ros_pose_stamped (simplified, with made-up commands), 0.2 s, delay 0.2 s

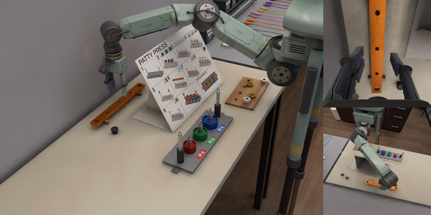R 787 321 947, 0 0 -100, -100 0 0, 52. Base. Camera -70 1346 1756, 44 -70 -56, -86 -51 -4
pose: {position: {x: 0.7865, y: 0.3210, z: 0.9470}, orientation: {x: -0.708, y: 0.706, z: 0.000, w: 0.001}}
gripper: {position: 0.0519}
base: {forward: 0.0000, left: 0.0000, turn_left: 0.000}

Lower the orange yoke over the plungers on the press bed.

pose: {position: {x: 0.7864, y: 0.3205, z: 0.9075}, orientation: {x: -0.708, y: 0.706, z: 0.000, w: 0.001}}
base: {forward: -0.0001, left: -0.0002, turn_left: 0.000}
